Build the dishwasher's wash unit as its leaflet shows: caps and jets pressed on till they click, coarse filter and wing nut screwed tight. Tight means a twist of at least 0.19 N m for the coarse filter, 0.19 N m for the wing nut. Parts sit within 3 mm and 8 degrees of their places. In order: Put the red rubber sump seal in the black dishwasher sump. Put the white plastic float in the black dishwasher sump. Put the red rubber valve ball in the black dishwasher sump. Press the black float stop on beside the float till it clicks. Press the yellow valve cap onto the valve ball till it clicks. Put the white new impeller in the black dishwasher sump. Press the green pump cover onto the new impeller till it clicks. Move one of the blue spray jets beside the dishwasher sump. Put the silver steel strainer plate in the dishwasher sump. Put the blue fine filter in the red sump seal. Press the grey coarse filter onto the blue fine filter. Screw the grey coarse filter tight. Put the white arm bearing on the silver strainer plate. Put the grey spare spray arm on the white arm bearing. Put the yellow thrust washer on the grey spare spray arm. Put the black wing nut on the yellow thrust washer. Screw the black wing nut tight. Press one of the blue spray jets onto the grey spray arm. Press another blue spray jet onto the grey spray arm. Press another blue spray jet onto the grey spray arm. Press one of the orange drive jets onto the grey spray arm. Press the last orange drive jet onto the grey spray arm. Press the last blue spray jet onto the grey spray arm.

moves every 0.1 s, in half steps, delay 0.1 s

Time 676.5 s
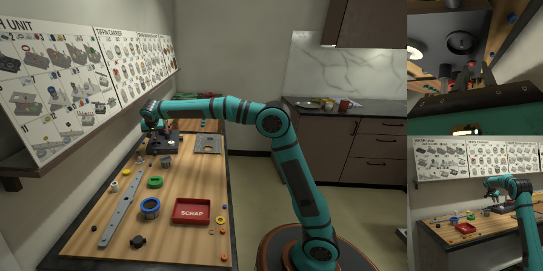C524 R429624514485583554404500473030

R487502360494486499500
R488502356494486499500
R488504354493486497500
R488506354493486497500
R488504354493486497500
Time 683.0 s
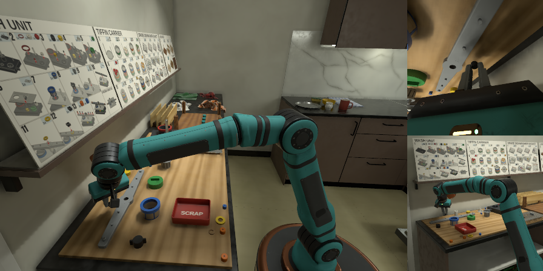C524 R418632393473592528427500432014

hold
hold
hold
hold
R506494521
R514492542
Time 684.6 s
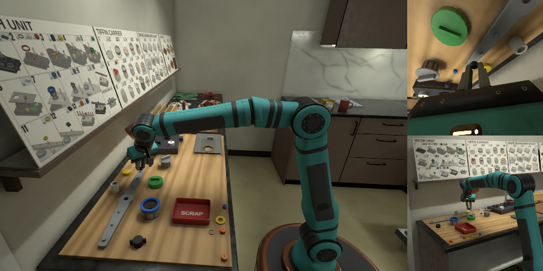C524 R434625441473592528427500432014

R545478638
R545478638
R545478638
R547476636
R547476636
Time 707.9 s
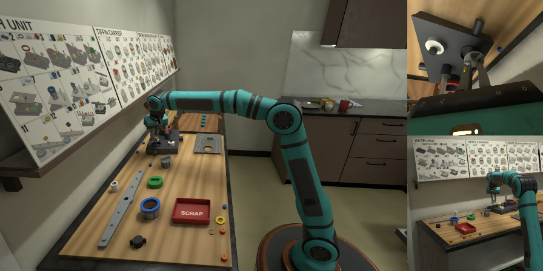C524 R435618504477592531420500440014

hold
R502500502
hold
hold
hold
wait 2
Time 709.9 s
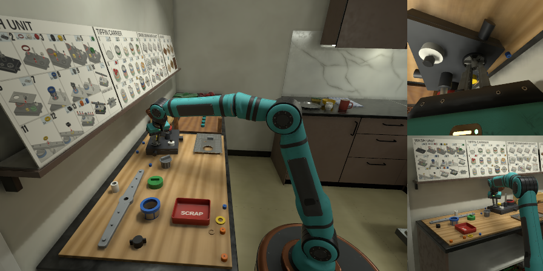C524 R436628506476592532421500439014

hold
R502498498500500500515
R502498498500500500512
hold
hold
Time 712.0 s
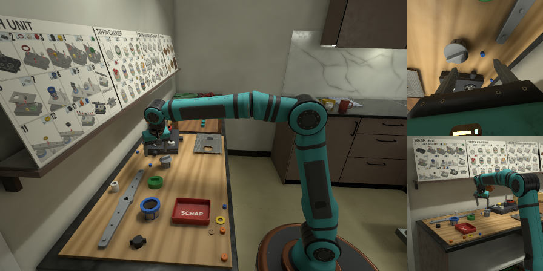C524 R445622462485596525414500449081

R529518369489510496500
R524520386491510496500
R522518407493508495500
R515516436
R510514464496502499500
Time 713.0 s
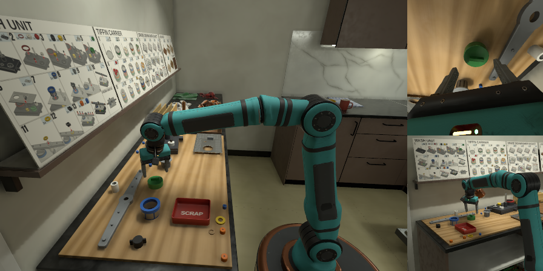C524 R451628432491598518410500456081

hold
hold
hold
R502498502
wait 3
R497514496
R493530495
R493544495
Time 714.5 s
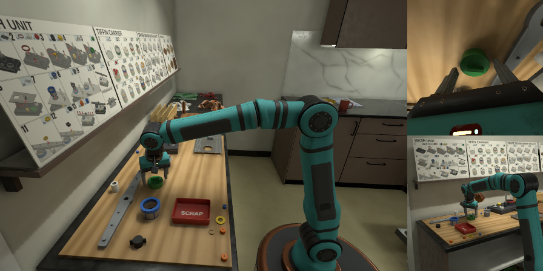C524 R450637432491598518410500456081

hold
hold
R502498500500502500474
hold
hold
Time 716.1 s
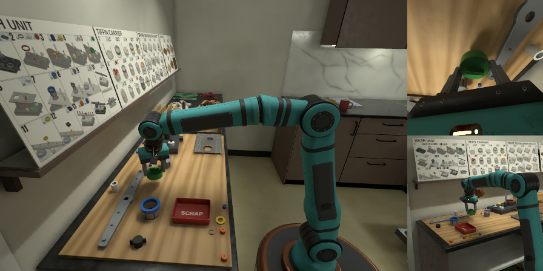C524 R450626432491598518410500457063

hold
R497492517500488498500
R492486536498476498500
R486476568498460498500
R480470591498446500500
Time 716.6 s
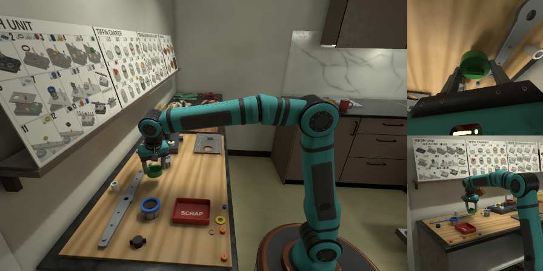C524 R449625435491598517413500450063

R475466610500434500500
R473468623500428500500
R473474629500426502500
R475484631500424502500
R477490630500424502500
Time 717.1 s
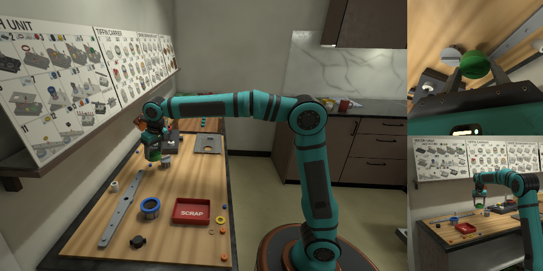C524 R444619458485598510445500416063

R477496632500422502500
R477500632500422502500
R477500632500422502500
R478498628500424502500
R478498624500428502500
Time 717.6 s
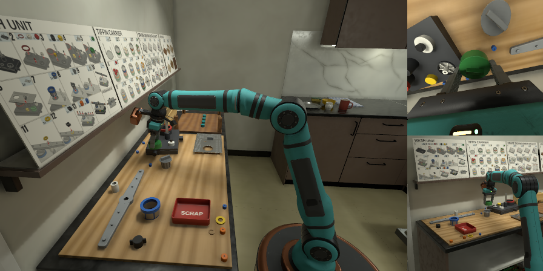C524 R439619485481598500497499400063

R481494609500436502500
R485492588500448502500
R490492559500464502500
R496494535502478502500
R497494517
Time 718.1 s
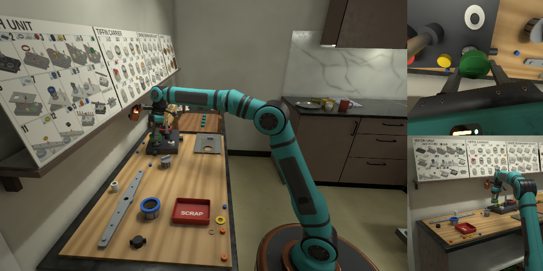C524 R435619504481598493535500406063

R499496508500494500500
hold
hold
hold
hold
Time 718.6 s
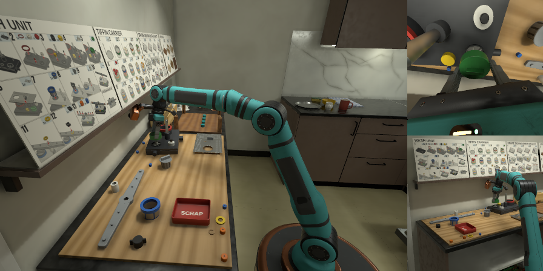C524 R435619506482598492539500408063

hold
hold
R501496496
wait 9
R504512497502500500500
R504526497
R504530497
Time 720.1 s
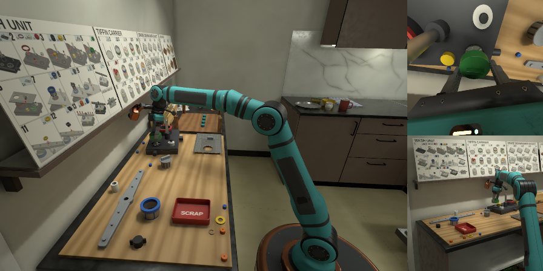C524 R435619506482598492539500408063

R502526498
R502524498
R502526498
R502524498
R502522498
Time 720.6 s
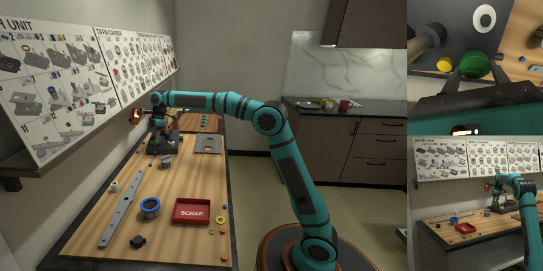C524 R435625506482598493539500408063

R502518498
R502514498
hold
hold
hold
R502504498
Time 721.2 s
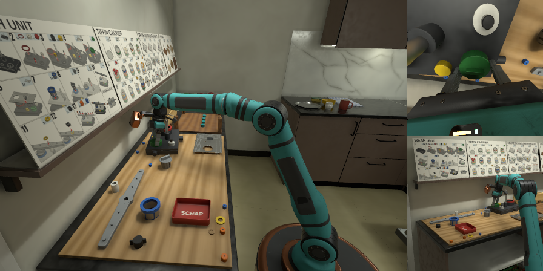C524 R435628506482598493539500408063

R502500498
R502496498
R502494498
hold
hold
R502494498500500500514
R502494498500500500512
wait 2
R502494498
R502476498
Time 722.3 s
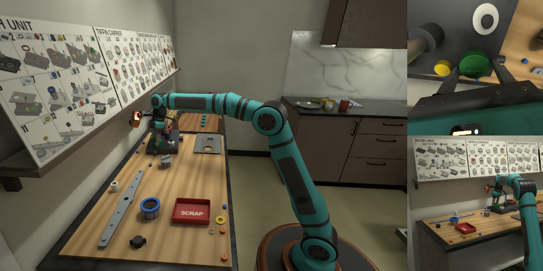C524 R435628506482598493539500408075

R504458497
R504448499502504498500
R507450503503510495500
R507460507504522489500
R510472512505534485460
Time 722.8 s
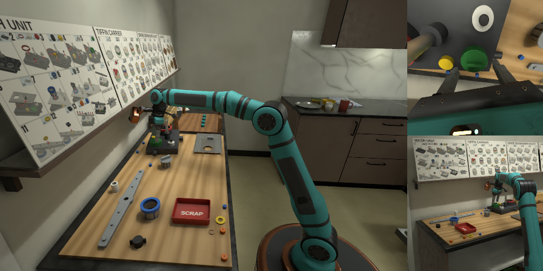C524 R435621506483598493537500407075

R506482513503550485460
R500490512502562489460
R482496511501568504478
R464504513501570518500
R453510519505570528500
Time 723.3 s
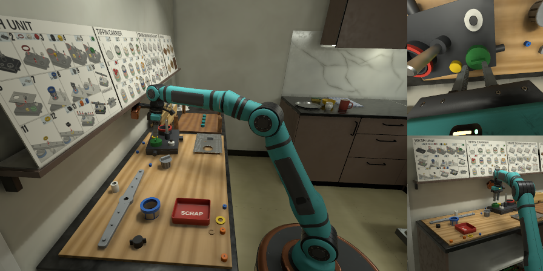C524 R435618508489599500503500400031

R450514527508570533500
R447514542513570536500
R444514559517570540500
R441518568524566542500
R441522570528560542500
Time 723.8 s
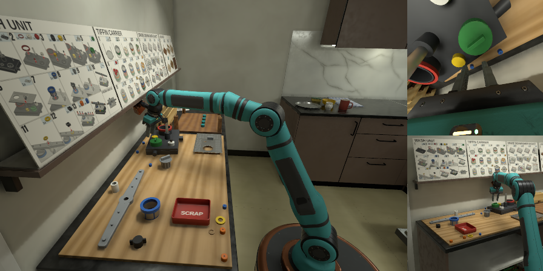C524 R426621514473596513460501409031

R445526557529560535500
R452530539528560530500
R465530523520554519500
R476528513514544510500
R487522506507534505500
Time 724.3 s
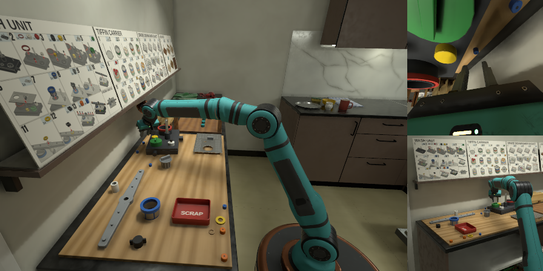C524 R414628526465582545421500438031

R492520501502528502500
R496518501498528498500
R498516498495528497500
R500512498493524495500
R502508498495520497500
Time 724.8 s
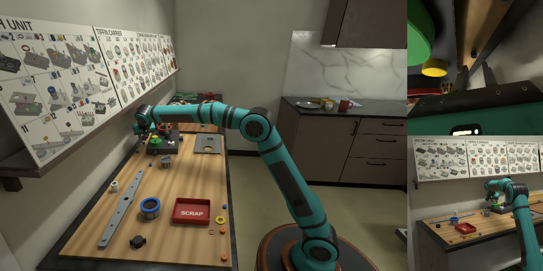C524 R412632528474581553411500455031

R502504498
R502500498500508498500
hold
hold
R502498498
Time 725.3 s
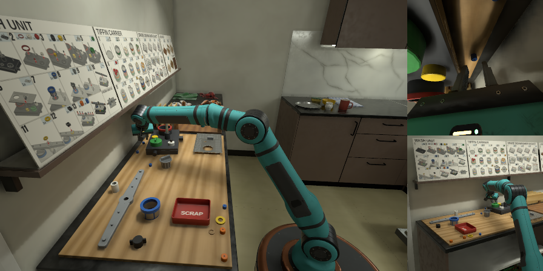C524 R412634528481583553406501466031

hold
hold
R501510496498500502493
R501520496
R501524496
R502520498
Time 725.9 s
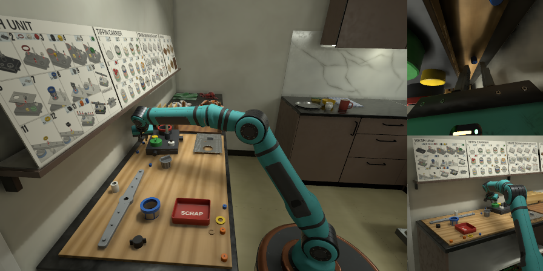C524 R412636527481583553406500466024

R502512498
hold
R502502498
hold
R502498498500500500483
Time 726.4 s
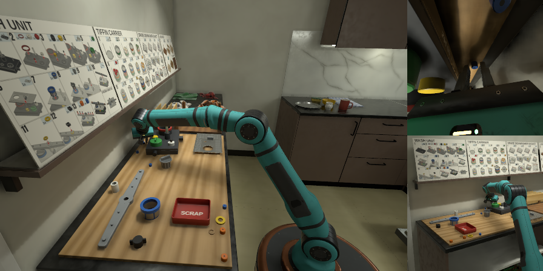C524 R412639527481583553406500466024

hold
hold
hold
R504486499502500502500
R504470499
R504454497509498504500
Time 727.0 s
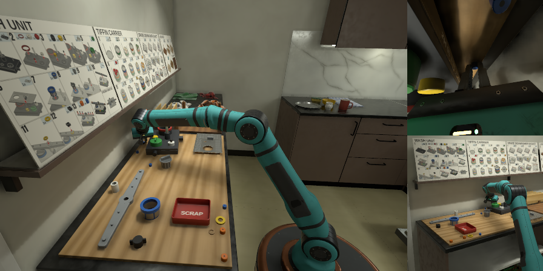C524 R412639527481583553406500466014

R506444497519494507500
R512442498528494511500
R520444498531494513500
R520456498524496510500
R514472498515498505500
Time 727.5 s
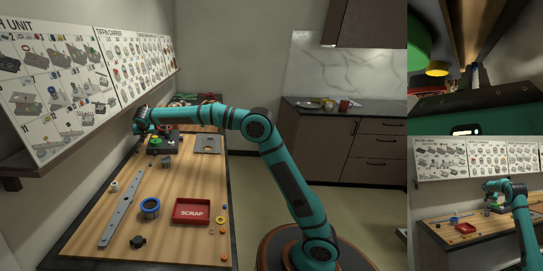C524 R413630527476576561407500464014

hold
hold
hold
hold
R518482499507496503500
R538466497513494506500
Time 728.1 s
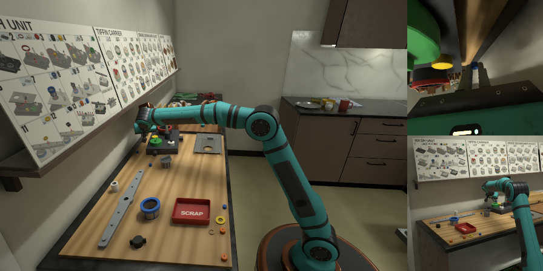C524 R415626527473569567407500463014

R566444494520488511500
R584428495523486512500
R586416503518482511500
R576408515511480506500
R563408531502480502500
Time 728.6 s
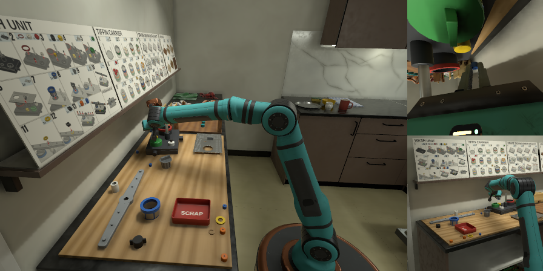C524 R426616527464559572410500456014

R556414543496480499500
R568436553491478494500
R587462553488476492500
R605496554484472489500
R614526555481470487500
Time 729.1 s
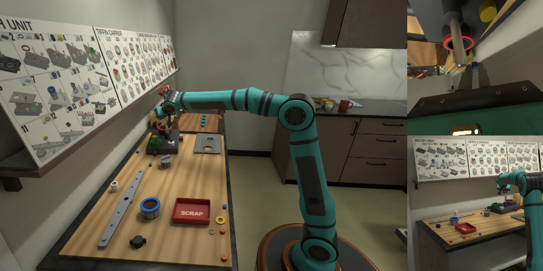C524 R438602534456561566417500444014

R614552557481468483500
R610570555482466481500
R603584553482464481500
R595594552484464480500
R584600548487466482500
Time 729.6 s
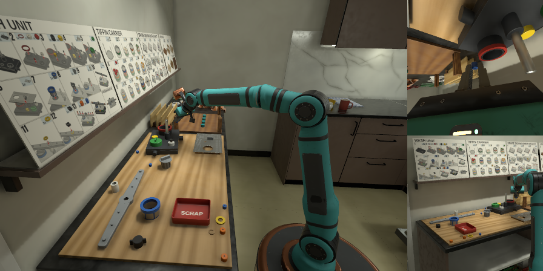C524 R462613547450574545433500426014

R573604544489470484500
R555596533492476489500
R536586520495484493500
R520560509
R511540502
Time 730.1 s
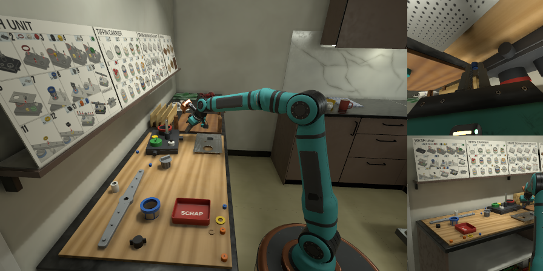C524 R476633555451582529449500414014

R506520499
R502510500
hold
hold
hold
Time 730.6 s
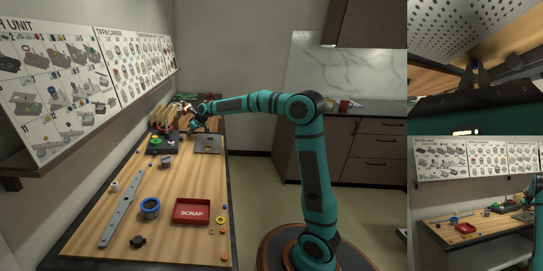C524 R477639556451582528450500413014

hold
R502496498500500500515
R502496498500500500511
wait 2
R504488497
R504472497500500498500
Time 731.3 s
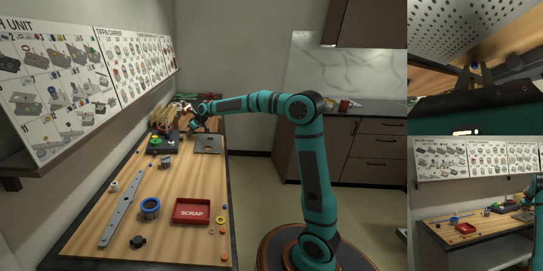C524 R477639556451583528450500413025

R511458494497496492500
R520456486493492485500
R533462478487486474500
R547470469481482463500
R560474463477476453500
